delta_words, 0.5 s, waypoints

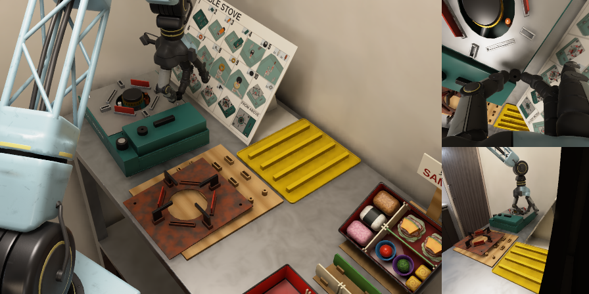R -116 854 1155, 1 100 0, 53 -1 85, 21, tips 0 -24 176, 30 103 173, 0 21 177, -30 95 176. Camera 969, 0 68 74, 100 -1 0

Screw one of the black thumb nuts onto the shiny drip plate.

R right 1 down 4 near 2 tipaway 0 close 15t500507498i500504497m500490496r500499500
